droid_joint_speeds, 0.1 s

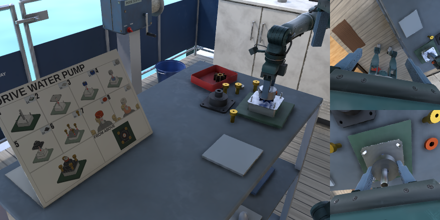R joints 68 72 -72 116 -98 90 79, 393 -334 944, 1 -1 -100, -60 -80 0, 58. L joints 120 18 -82 68 -68 115 -123, 472 89 1267, 0 0 -100, 0 -100 0, 110. Torso joints 415. Base. Camera 860 672 1510, -8 -85 -53, -100 9 1

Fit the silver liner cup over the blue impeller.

[-0.05, -0.01, -0.03, -0.01, -0.05, -0.06, 0.00, 0.56, 0.00, 0.00, 0.00, 0.00, 0.00, 0.00, 0.00, 0.00, 0.000, 0.000, 0.000, 0.00]
